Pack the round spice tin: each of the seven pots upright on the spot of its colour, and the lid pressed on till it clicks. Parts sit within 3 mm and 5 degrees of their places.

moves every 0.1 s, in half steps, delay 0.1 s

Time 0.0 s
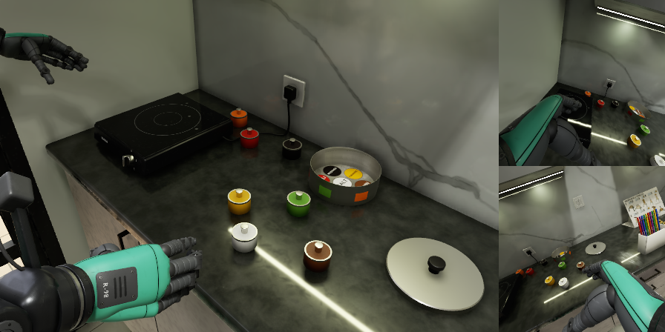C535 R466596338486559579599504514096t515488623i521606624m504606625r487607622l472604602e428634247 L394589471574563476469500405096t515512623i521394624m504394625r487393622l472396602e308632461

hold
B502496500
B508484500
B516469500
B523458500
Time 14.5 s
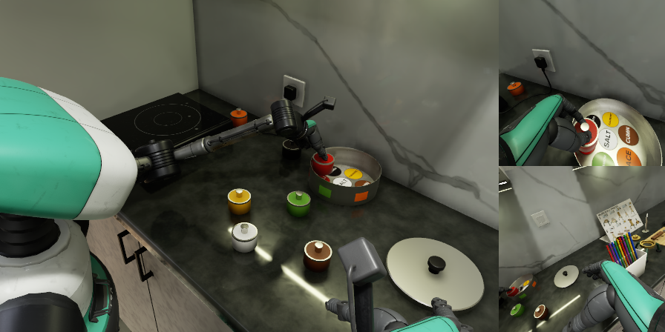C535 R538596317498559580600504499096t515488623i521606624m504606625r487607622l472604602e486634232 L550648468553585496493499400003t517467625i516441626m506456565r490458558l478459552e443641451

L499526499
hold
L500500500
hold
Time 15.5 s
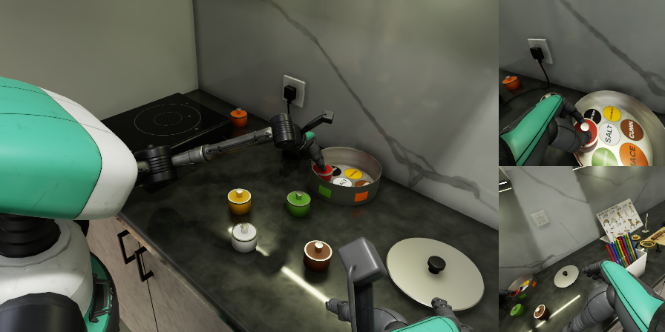C535 R538596317498559580600504499096t515488623i521606624m504606625r487607622l472604602e486634232 L550653468553585496493499400005t517468625i515440626m506456565r490458558l478459552e442643451

Lt501502500i500498500
Lt500502500i499497500
Lt499506499i499493499m500501503r500500502l500500502
Lt499504499i500494499m500502504
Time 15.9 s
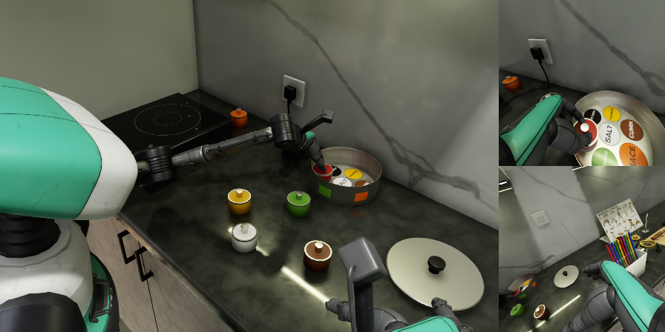C535 R538596317498559580600504499096t515488623i521606624m504606625r487607622l472604602e486634232 L550653468553585496493499400010t517471625i515436626m506456565r490458558l478459553e442643451

L500498500t499503500i500497500m500500507r500503504l501501505
Lm500500505r500503504
Lt499500500m500499504l501501504
L497490500r500500502l500500502
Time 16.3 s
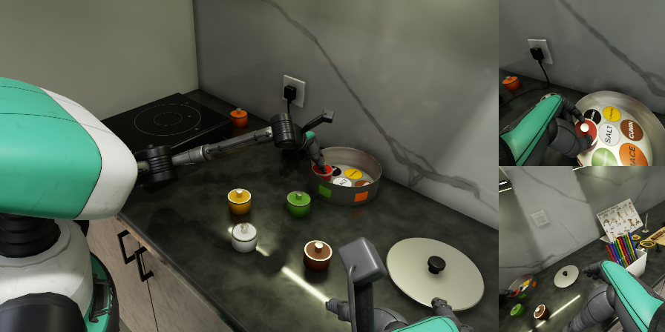C535 R538596317498559580600504499096t515488623i521606624m504606625r487607622l472604602e486634232 L550653468553585496493499400015t516474625i515432626m507457572r490461563l479460558e442643451

L499474499m500500502
L500450500r500499501l500500501
L500432500r500499501e517470505
L500426500r500499501
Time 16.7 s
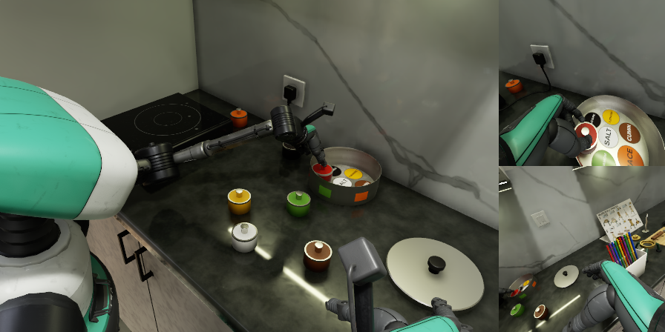C535 R538596317498559580600504499096t515488623i521606624m504606625r487607622l472604602e486634232 L550645468553585496493499400014t515474624i515433626m507457574r490460565l479461559e444639452

L499438499r500500501
L499460499
hold
hold
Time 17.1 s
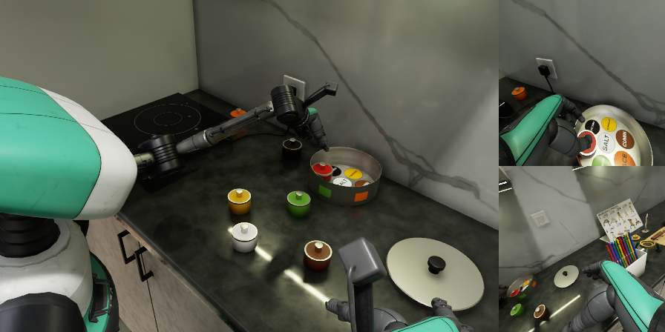C535 R538596317498559580600504499096t515488623i521606624m504606625r487607622l472604602e486634232 L550636468553585496493500400014t515474624i515433626m507457574r491460566l479461560e447636452

hold
L500498500
hold
Le490480513
Le481460526
L497498503e477448530
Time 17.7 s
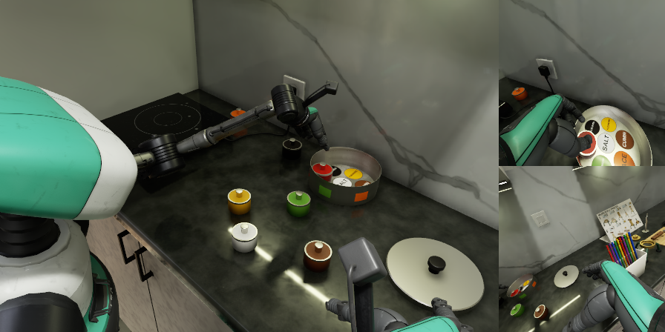C535 R538596317498559580600504499096t515488623i521606624m504606625r487607622l472604602e486634232 L550636468553585496493500400014t515474624i515433626m507457574r491460566l479461560e445632454

L497500503e478450526
Le482450522
Le482450519
L499498501e485450516
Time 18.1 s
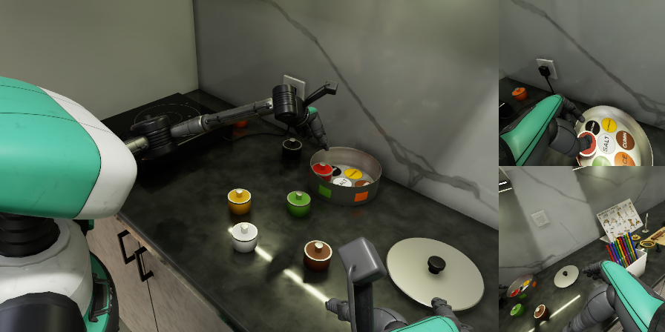C535 R538596317499559580600504499096t515488623i521606624m504606625r487607622l472604602e486634232 L550636468553585496493500400014t515474624i515433626m507457574r491460566l479461560e442624458

Le486452512
Le489454509
L499498501499500499500e490454507
Le489456506
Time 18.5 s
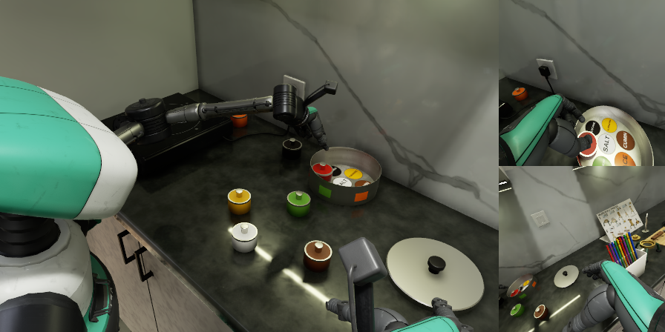C535 R538596317499559580600504499096t515488623i521606624m504606625r487607622l472604602e486634232 L550636468552585496493500400014t515474624i515433626m507457574r491460566l479461560e439612461

hold
L500498500500500500500
hold
hold
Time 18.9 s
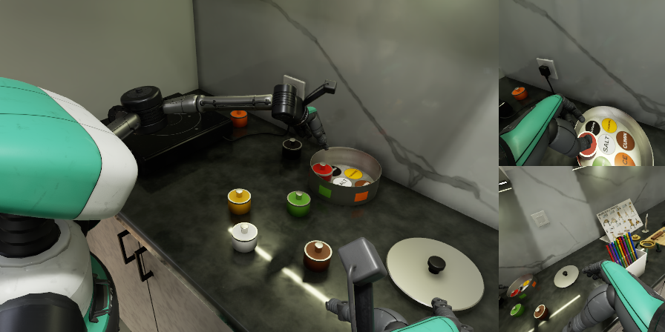C535 R538596317499559580600504499096t515488623i521606624m504606625r487607622l472604602e486634232 L550636468553585496493500400014t515474624i515433626m507457574r491460566l479461560e438609461

L490506482500502506500t500502500i500498499
L476514461502506510500t500506500i500494499
L460520435503512517500t500505500e487494505
L449524419504514523500e487492505
L445528407502516524500
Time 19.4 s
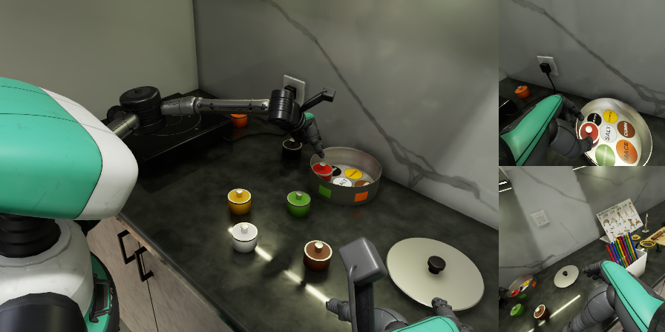C535 R538596317498559580600504499096t515488623i521606624m504606625r487607622l472604602e486634232 L544639459545589495488501401022t515479624i515427625m507457574r491460566l479461560e436608462

L445534407502516524500
L454534421504514523500
L463532437502512518500
L478524462502506513500
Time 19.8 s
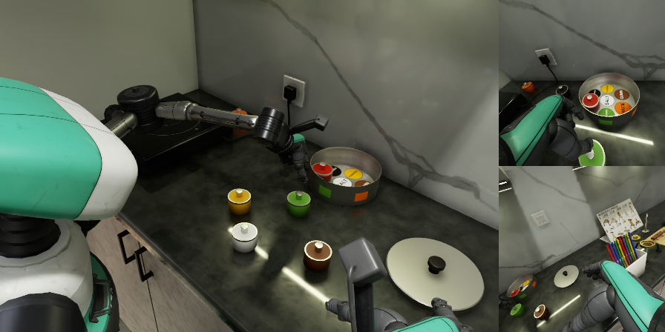C535 R538596317498559580600504499096t515488623i521606624m504606625r487607622l472604602e486634232 L533646443531595494478501402022t515479624i515427625m507457574r491460566l479461560e436609462

L490512482
L498502496500502503500
L499500499
hold
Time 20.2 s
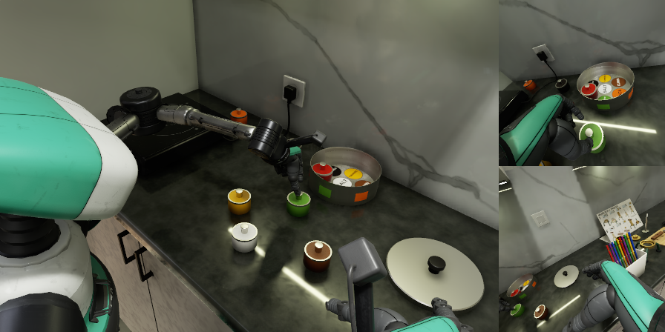C535 R538596317498559580600504499096t515488623i521606624m504606625r487607622l472604602e486634232 L530648439527596494475501403022t515479624i515427625m507457574r491460566l479461560e437610462

hold
hold
L501518496t500494500i500504500
L501534493
L503536491t500495500
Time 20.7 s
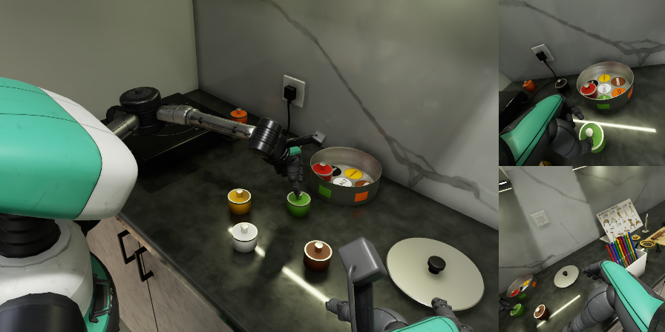C535 R538596317499559580600504499096t515488623i521606624m504606625r487607622l472604602e486634232 L530650438526596494475500403019t515476624i515429625m507457574r491460566l479461560e437611462

L501524496t500496500i500503500
L501510499t500496500i500503500
Lt500496500i500503500
Lt500496500i500503500
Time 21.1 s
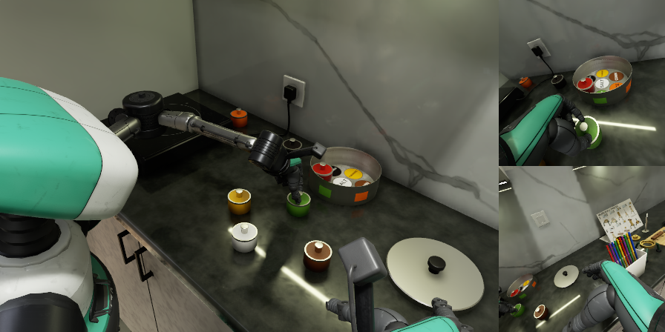C535 R538596317498559580600504499096t515488623i521606624m504606625r487607622l472604602e486634232 L531655437527596494475500403011t515471624i515432625m507457574r491460566l479461560e438612461

Lt500496500i500503500
Lt500496500i500504500
Lt500496500
Lt499496500i500504500
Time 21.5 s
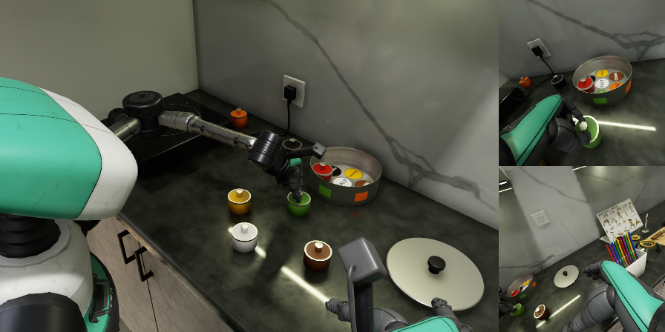C535 R538596317499559580600504499096t515488623i521606624m504606625r487607622l472604602e486634232 L531655437527596494475500403005t516466624i515436625m507457574r491460566l479461560e438612461

Lt499496500i499499500
Li500499500
Lt500496499i501505499l500500499
Lt500494498i501509498m500500497r500500498l500500497
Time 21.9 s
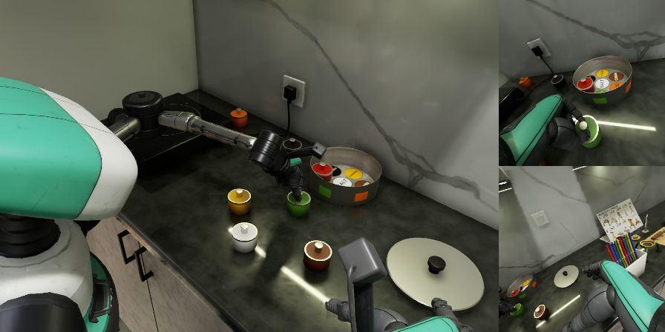C535 R538596316498559580600504499096t515488623i521606624m504606625r487607622l472604602e486634232 L531655437527596494475500403002t515463625i515436625m507457574r491460566l479461559e438612461

L499488501r500500497l501500497e500488500
L500466500t501494498i501508498m500500497
L507440504499490499500t501493498m500500497r500500497l501499498
L517424511499476499500m500500497r500500497l500500498
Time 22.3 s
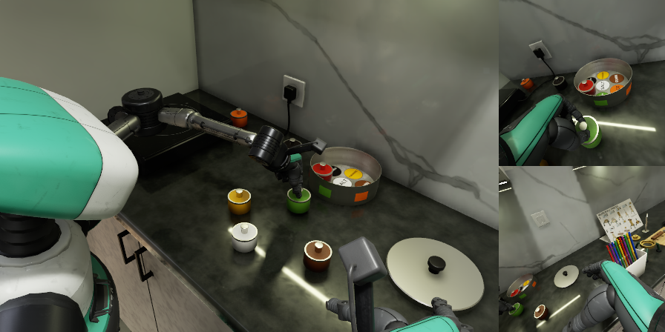C535 R538596317498559580600504499096t515488623i521606624m504606625r487607622l472604602e486634232 L531649438527596494477500403002t515464625i515438625m507457570r491460562l479460556e439609461

L535424522500466500500m500500497l500500498
L552436532500462500500m500500497r499499497l500500498
L566458543500460500500e572478455
L574480550500458500500m500499497l500499498e575480447
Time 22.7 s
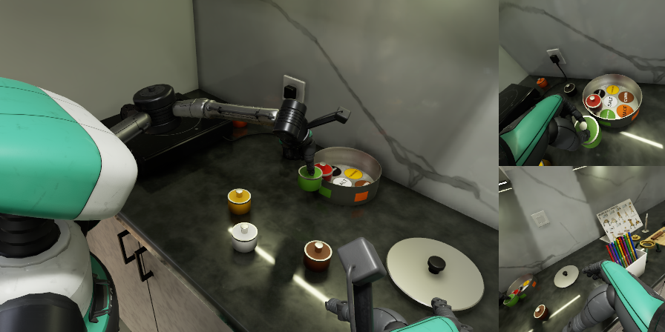C535 R538596317499559580600504499096t515488623i521606624m504606625r487607622l472604602e486634232 L541636444528596500503499400002t515464625i515438625m507456567r490460559l479460553e451605454

L569496549500462500500
L561502543501468499500r500499499l500499499
L545504531501476499500
L523504516
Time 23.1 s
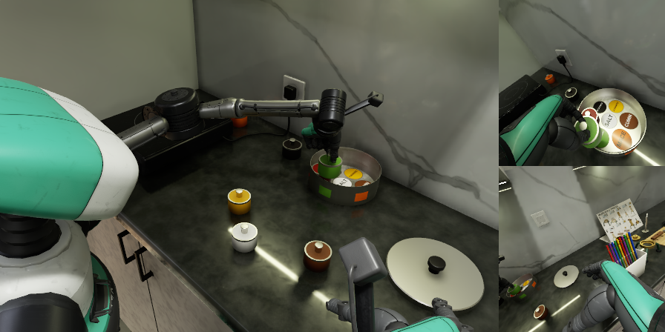C535 R538596317499559580600504499096t515488623i521606624m504606625r487607622l472604602e486634232 L553636453526596506526499403002t515464625i515438625m507456564r490459558l478459552e464603443

L507502507501496499500
L500500503
hold
L501498499501500499500
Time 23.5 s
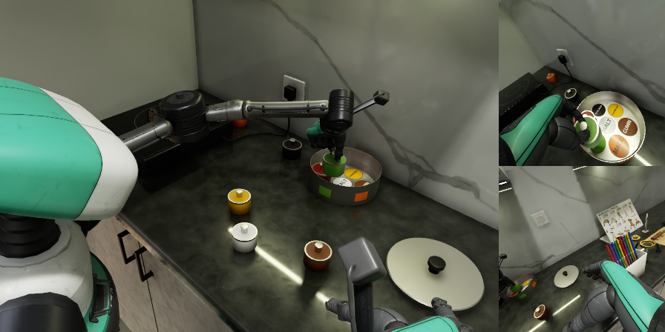C535 R538596317499559580600504499096t515488623i521606624m504606625r487607622l472604602e486634232 L554637454527596507527499404002t515464625i515438625m507456564r490459558l478459552e465603442

hold
hold
hold
L500518497500496500500
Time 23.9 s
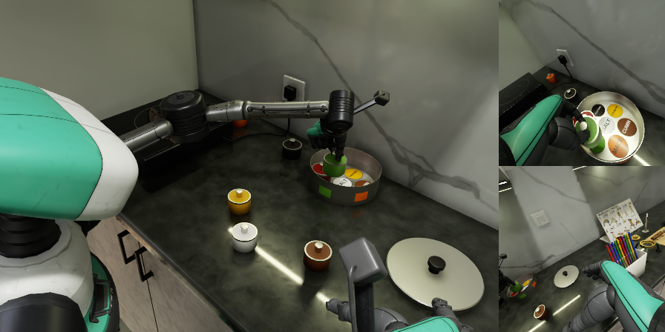C535 R538596317498559580600504499096t515488623i521606624m504606625r487607622l472604602e486634232 L555636454527596507528500404002t515464625i515438625m507456564r490459558l478459552e465603442

L501540496500492500500
L501562496
L501566499
L500560500e497522503
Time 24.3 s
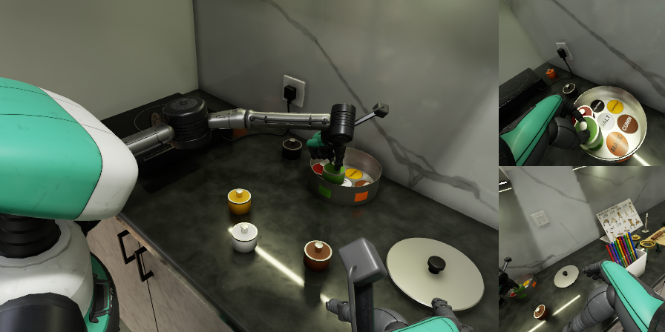C535 R538596317498559580600504499096t515488623i521606624m504606625r487607622l472604602e486634232 L555645453527596508531500405002t515464625i515438625m507456564r490459558l478459552e466606442

L497546500e497514503
L497526500
hold
hold
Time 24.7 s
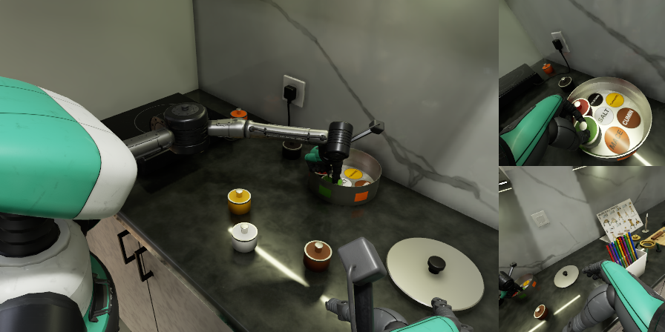C535 R538596317498559580600504499096t515488623i521606624m504606625r487607622l472604602e486634232 L555654453527596508531499405002t515464625i515438625m507456564r490459558l478459552e465610442

L500498500
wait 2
Lt501496499i500503499
Lt500501500i500501500
Li500499500
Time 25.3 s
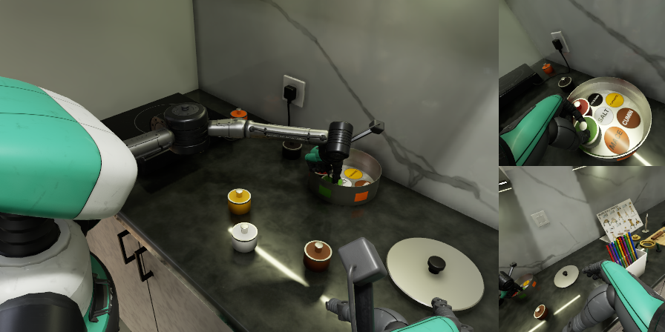C535 R538596317498559580600504499096t515488623i521606624m504606625r487607622l472604602e486634232 L555654453527596508531499405003t515464625i515437625m507456564r490459558l478459552e465610442

L500496500t500502500i500499500
Lt500502500i500498500
Lt500502500i500497500
Lt500508500i500494500m500501503r500500502l500501502
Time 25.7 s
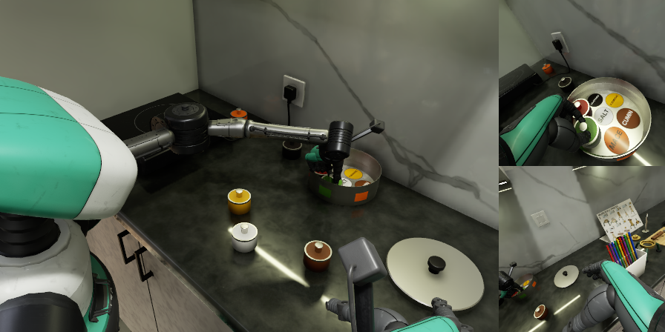C535 R538596317498559580600504499096t515488623i521606624m504606625r487607622l472604602e486634232 L555653453527596508531499405006t515467625i515435625m507456564r490459558l478459552e466610442

Lt500507500i500496500m500502504r500501504
Li500499500m500501507l501502505
Li500502500m499500506
Lm499500502r500500502l501501504
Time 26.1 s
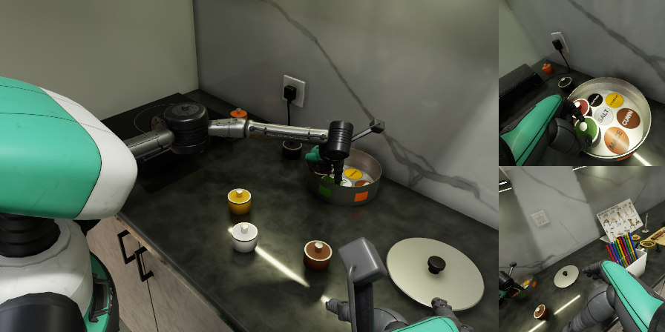C535 R538596317498559580600504499096t515488623i521606624m504606625r487607622l472604602e486634232 L555653453527596508531499405014t515474625i515432625m507457571r490460562l479461557e466610442

L499488499t500505500i499496500m500500502r500500502l500500502
L499468499t500506500r500500502l500500502
L489452514501502499500i500496500r500500502
L471448539501506496500m500499501r500500502
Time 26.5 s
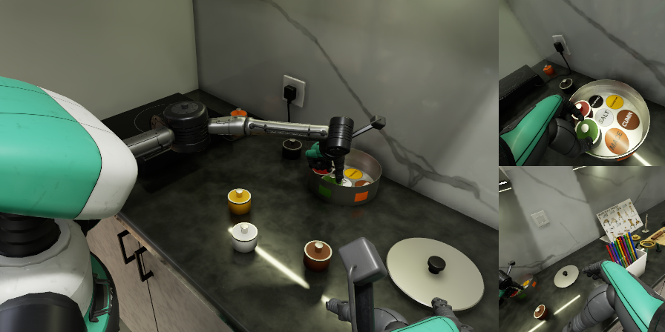C535 R538596317498559580600504499096t515488623i521606624m504606625r487607622l472604602e486634232 L554648454527596508530500405021t515479625i515428626m507457573r490460564l479461559e465608443

L452458565501508490500r500500502
L439476582501510487500e417494570
L433494591502510489500e407500566
L432500593501510490500e401504558
